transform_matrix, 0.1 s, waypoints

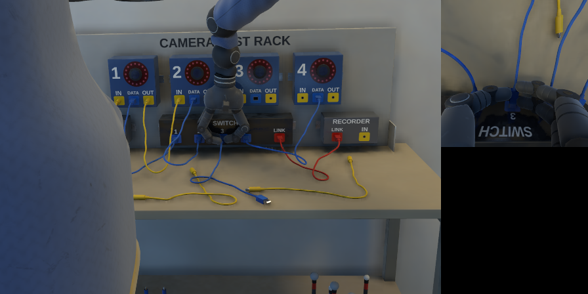R 946 -370 851, 15 6 -99, 6 100 7, 6, tips 0 -16 159, 15 11 159, -15 15 160. Camera -501 -284 1294, 95 -5 -30, -6 -100 -3
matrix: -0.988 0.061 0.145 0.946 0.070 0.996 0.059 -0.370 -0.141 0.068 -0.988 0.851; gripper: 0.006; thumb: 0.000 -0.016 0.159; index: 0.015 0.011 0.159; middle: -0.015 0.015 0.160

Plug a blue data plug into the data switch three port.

matrix: -0.988 0.071 0.136 0.947 0.079 0.995 0.058 -0.371 -0.131 0.068 -0.989 0.851; gripper: 0.000; thumb: 0.000 0.001 0.147; index: 0.015 -0.002 0.151; middle: -0.015 -0.001 0.152
